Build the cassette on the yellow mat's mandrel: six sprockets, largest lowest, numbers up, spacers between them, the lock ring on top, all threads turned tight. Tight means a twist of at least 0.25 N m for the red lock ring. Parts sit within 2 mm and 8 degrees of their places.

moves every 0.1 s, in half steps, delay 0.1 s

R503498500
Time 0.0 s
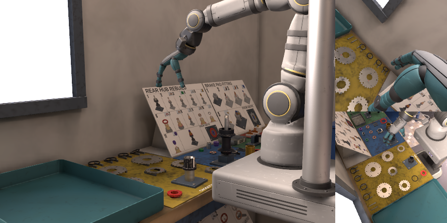C507 R505513516500600500424500565081t513490603i518589604m503590605e588458453

Rm500499500
Ri498500500m500484499
Ri496500500m500463488
Ri496500500m501453468
Ri497500500m502465463
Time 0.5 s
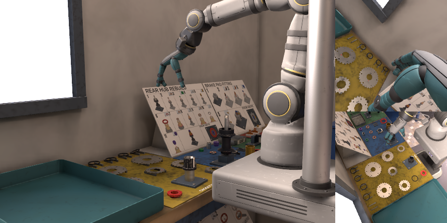C507 R505513516500600500424500565073t513490603i515589604m503561599e588458453

Rm501485474
hold
Rm500499495
R503500500m500500496
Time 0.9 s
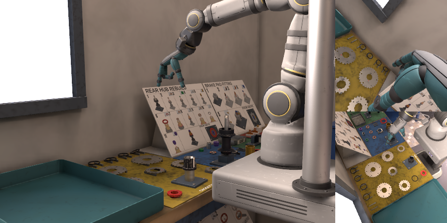C507 R505513516500600500424500565061t513490603i513589604m505537566e588458453

R497516503502508501500t500503501i500497501
R490540510500518503500t500511503i500490503m500500497
R483566517499530504500t500504501i500496501m500500499
R479586522499540504500t500509502i500492502m500500499
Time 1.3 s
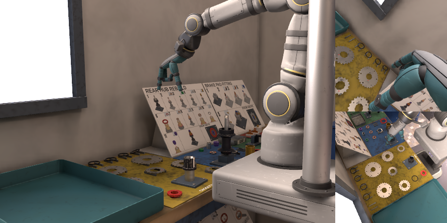C507 R504517517500600500428500569052t513495605i513583606m505537562e587458453

R475594524501544506500t500500499i500501499m500500501
R474598522501546506500t500504501i500498501m501500500
R474600522501546506500t500511501i500491501m500500498
R474600522499546507500t500500498i500502498m500500501
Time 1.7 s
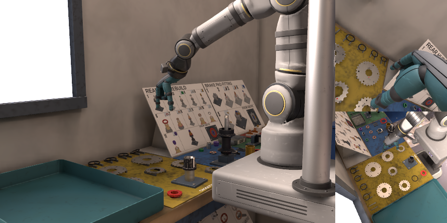C507 R499533521498600500448499586046t513499606i513578607m505536562e579457459

R472598524499546507500t500498496i500504496m500500501
R472596524501546508500t500496494i500504494
R472596524499546507500t500501493i500498493
R472598524499546507500t500503494i500497494
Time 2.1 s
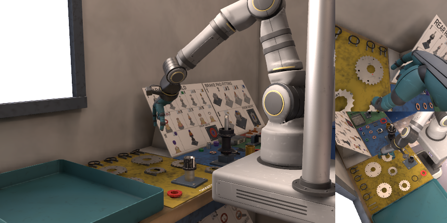C507 R494550525494600500473498596043t513501602i513577602m505536562e569459474

R474598525499546507500t500505493i500496494
R474600525499546507500t499505493i499496494
R471594528498546506500t499505494i499496494
R465586533498546506500t500503500i500498500
